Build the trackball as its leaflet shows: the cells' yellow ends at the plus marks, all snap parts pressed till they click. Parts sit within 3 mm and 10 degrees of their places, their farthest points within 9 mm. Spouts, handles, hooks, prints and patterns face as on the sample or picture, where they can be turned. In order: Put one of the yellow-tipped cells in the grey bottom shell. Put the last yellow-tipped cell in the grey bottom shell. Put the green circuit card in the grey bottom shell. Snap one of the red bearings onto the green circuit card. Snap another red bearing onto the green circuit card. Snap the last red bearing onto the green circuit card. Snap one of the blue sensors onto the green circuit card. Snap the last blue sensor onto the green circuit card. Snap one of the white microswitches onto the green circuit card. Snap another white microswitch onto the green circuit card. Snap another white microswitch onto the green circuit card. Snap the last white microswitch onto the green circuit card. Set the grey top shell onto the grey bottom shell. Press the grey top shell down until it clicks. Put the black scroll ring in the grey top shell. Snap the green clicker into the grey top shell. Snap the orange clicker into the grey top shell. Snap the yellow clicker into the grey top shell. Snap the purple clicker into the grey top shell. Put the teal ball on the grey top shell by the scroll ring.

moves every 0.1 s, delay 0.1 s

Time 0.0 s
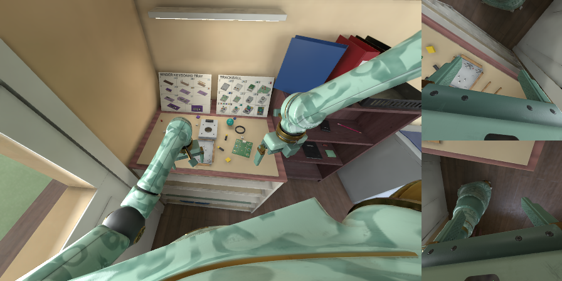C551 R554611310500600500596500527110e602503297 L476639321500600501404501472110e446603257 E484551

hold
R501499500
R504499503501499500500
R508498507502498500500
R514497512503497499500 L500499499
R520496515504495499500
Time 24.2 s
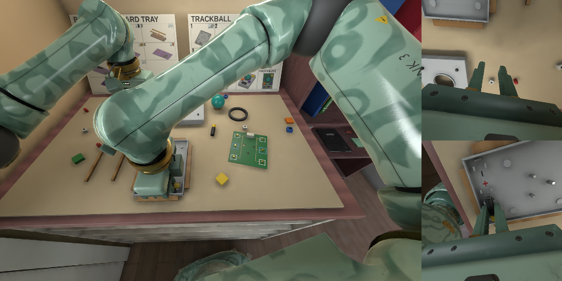C551 R475590277500600499499501600012e537514308 L450578332501600499401501515027e410544275 E484551

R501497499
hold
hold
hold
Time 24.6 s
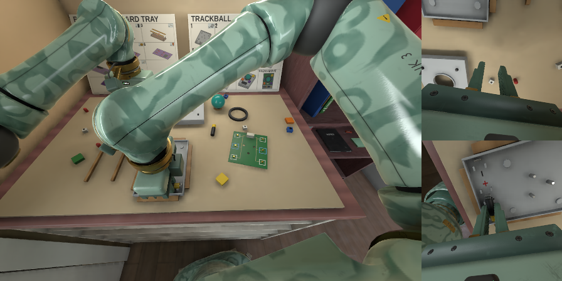C551 R475589277500600499498501600012e537513308 L450578332501600499401501515027e410544275 E484551

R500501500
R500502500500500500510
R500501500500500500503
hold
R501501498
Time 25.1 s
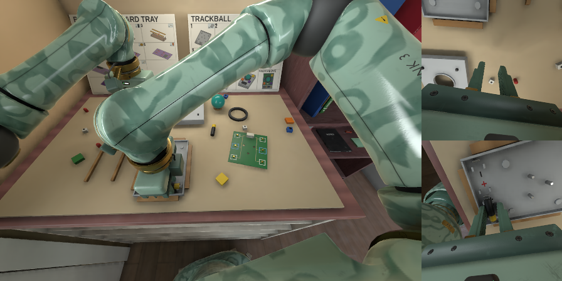C551 R475590278500600499498501600015e537514308 L450578332501600499401501515027e410544275 E484551

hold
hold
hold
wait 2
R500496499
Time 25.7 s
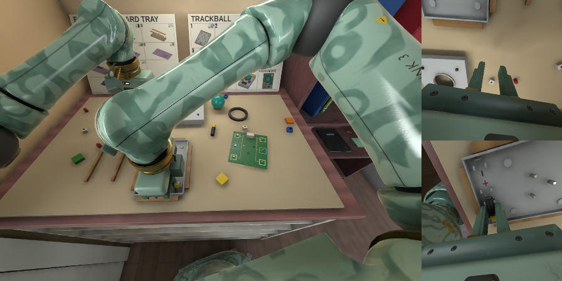C551 R475590278500600499498501600015e537514308 L450578332501600499401501515027e410544275 E484551

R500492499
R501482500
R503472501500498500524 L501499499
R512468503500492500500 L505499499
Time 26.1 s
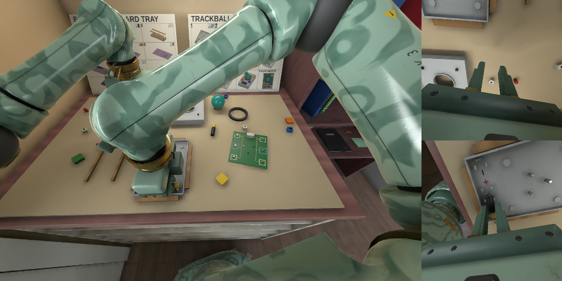C551 R475583278500600499497501600020e539509307 L450578332501600499401501515027e410544275 E484551

R523470507500486500500 L511500498
R537478512501479500500 L525500497
R547488515501473500500 L538499495500500501500
R552495516500470499500 L548499494e527498510
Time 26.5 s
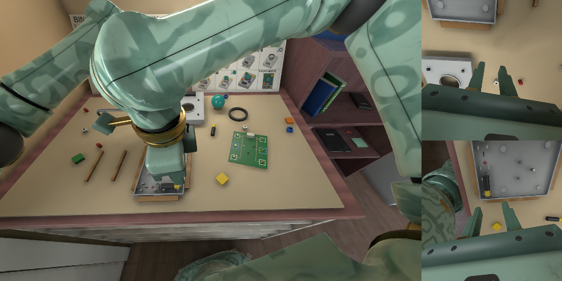C551 R490573283499600500467500595039e557508309 L460578331501600499401501515027e415543277 E484551

R552499516500469499500 L553500493e532499511
R552501516500468499500 L553500493e534497509
R552501516500468499500 L553499493e537496508
R552500516500469499500 L553500492e539497506
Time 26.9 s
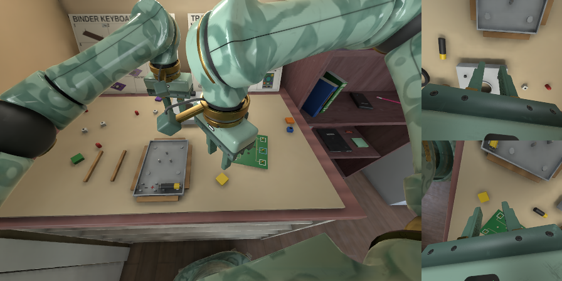C551 R513572290499600499428500569039e583518309 L483578328500600499401500515027e430541281 E484551

R552501517500469499500 L551503493e539500503
R548503515501471499500 L541506495501500500500
R541507512501475499500 L529509496
R527511508500484499500 L515508497
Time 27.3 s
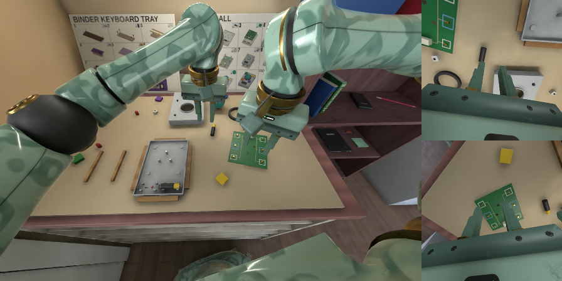C551 R531573296499600499407500537039e605528300 L500580326500600500401500515027e445542282 E484551

R514514505500492499500 L505504499
R505512502 L500501500
R501507500
hold
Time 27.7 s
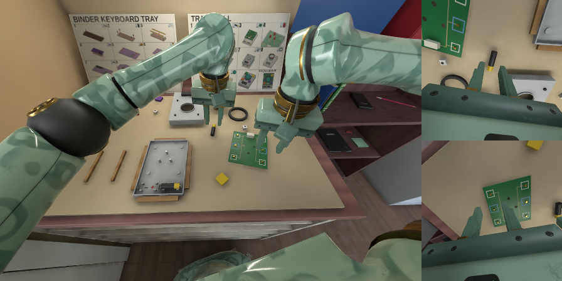C551 R537579298500600499403500526039e609532297 L503582325500600500401500515027e446543282 E484551

hold
R500500499500499500500
hold
hold
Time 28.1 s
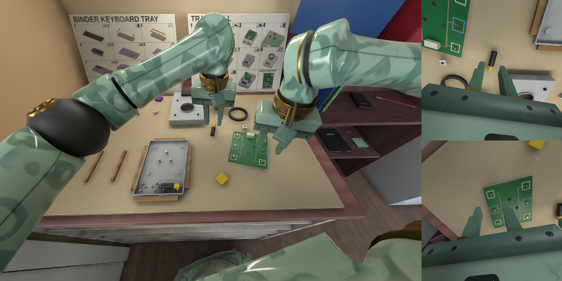C551 R537579298500600499403500525039e609532297 L503582325501600500401501515027e446543282 E484551

L500501499
L500503499
L500508499
L500513499500500501500
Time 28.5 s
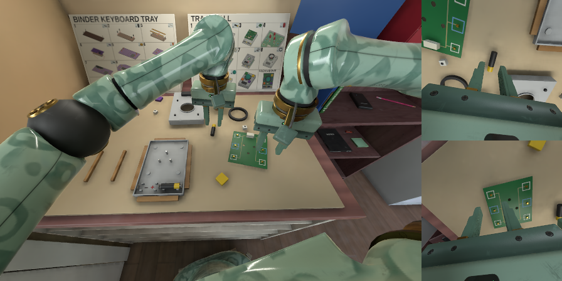C551 R537579298500600499403500525039e609532298 L503584325501600500401501515027e446544282 E484551

L500515499
L500514499
L500510499
L500505500
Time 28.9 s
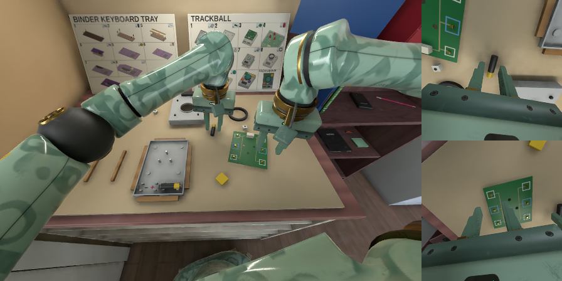C551 R537579298500600499403501525039e609532297 L503590325500600500401500515027e446548282 E484551

hold
hold
L500499499500500500473
hold
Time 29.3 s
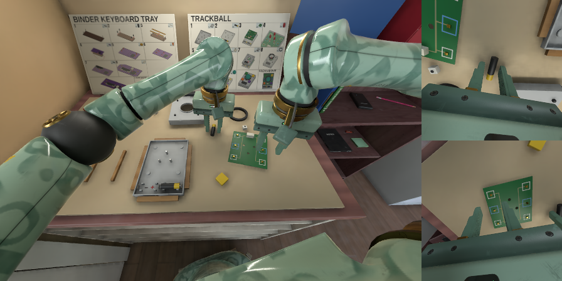C551 R537579298500600499403500525039e609532297 L503590325500600500401500515013e446548282 E484551

hold
hold
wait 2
L500496499
L499492498500501500500
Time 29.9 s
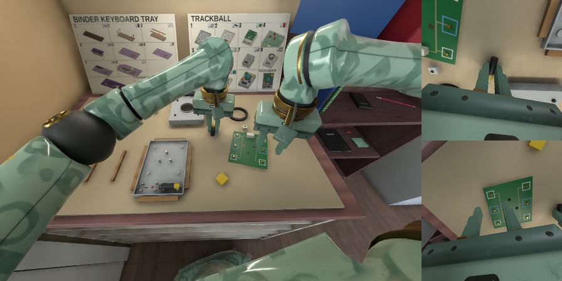C551 R537579298500600499403500525039e609532297 L503589325500600500401500515012e446548282 E484551

L496485495500504500500
L491480489500509500500
L481483477500518500500
L472490467499527500500
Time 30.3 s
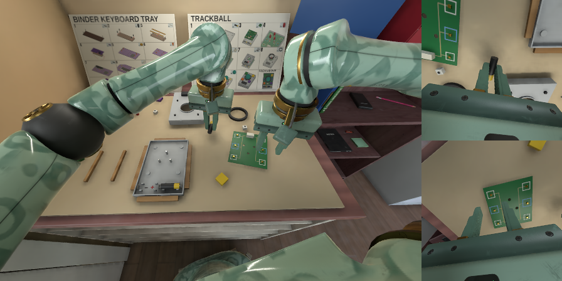C551 R537579298500600499403500525039e609532297 L498583320500600501405500530012e438544282 E484551

L467496461499532500500e456510493
L466499458499534500500
L465499457499534501500e455502488
L465500457498534501500e456495486
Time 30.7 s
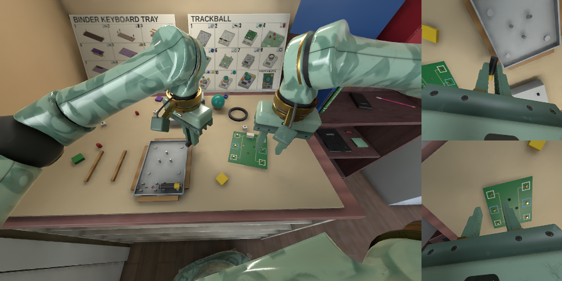C551 R537579298500600499403500525039e609532297 L484582302500600502431499572012e418548278 E484551

L465500457498534501500e458496483
L465500457499534500500e460498480
L467502459499533500500e462499478
L470504463499530500500e466498477
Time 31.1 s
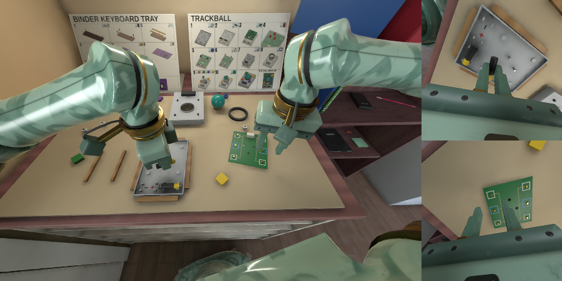C551 R537579298500600499403500525039e609532297 L467582282501600501481499598012e400547269 E484551

L478505474499522501500
L487506484499513501500
L495505493499506500500
hold
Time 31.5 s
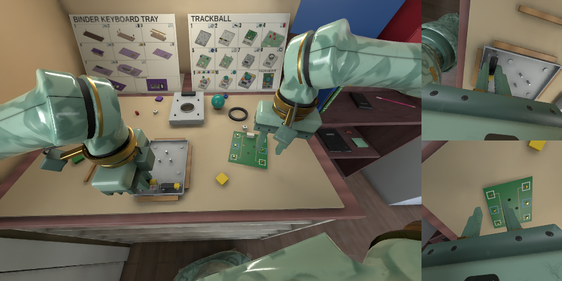C551 R537579298500600499403500525039e609532297 L462585277500600500498500600012e393549264 E484551

L500500499
hold
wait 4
L500501500500501500500
L500502500
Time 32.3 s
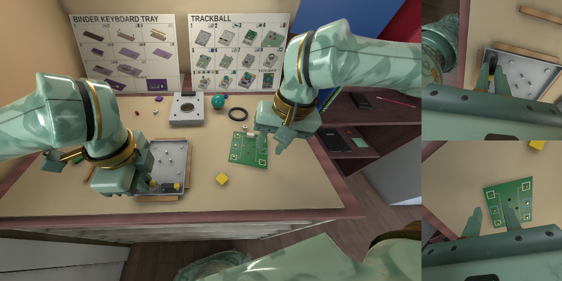C551 R537579298500600499403500525039e609532298 L462585277500600500499500600012e393549264 E484551

L500503499
L500504499
L500505500
L500506500
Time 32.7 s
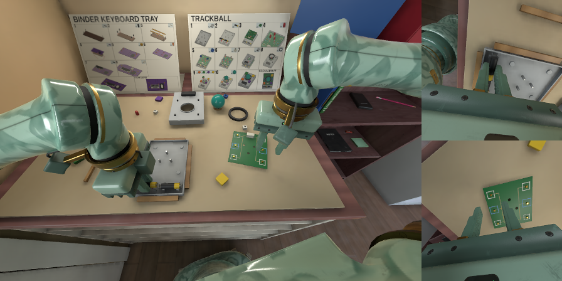C551 R537579298500600499403500525039e609532298 L462587277500600500499500600012e393551263 E484551

L500506499
L500505499
L500505500
L500507500
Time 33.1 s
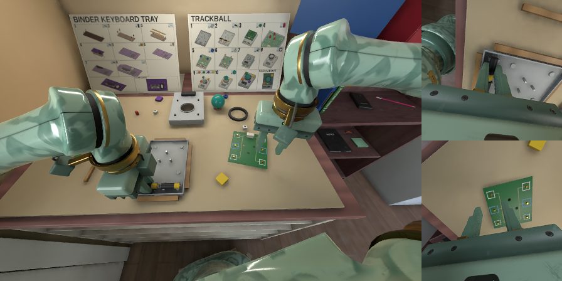C551 R537579298500600499403500525039e609532298 L462589277500600501499499600012e392553263 E484551

L500508499
L500507499
L500508499
hold
L500507499
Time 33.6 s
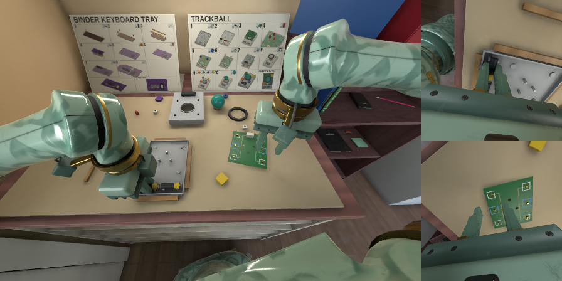C551 R537579298500600499403500525039e609532298 L462589277500600501499499600012e392553263 E484551

L500503499
L500500499
R500499500 L500498499
L500496499
hold
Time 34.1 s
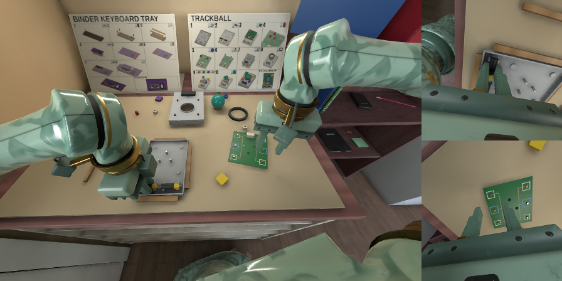C551 R537579298500600499403501525039e609532297 L462589276500600500499500600012e393552263 E484551

hold
hold
L500500500
L500501500500500500510
L500501499500500500503
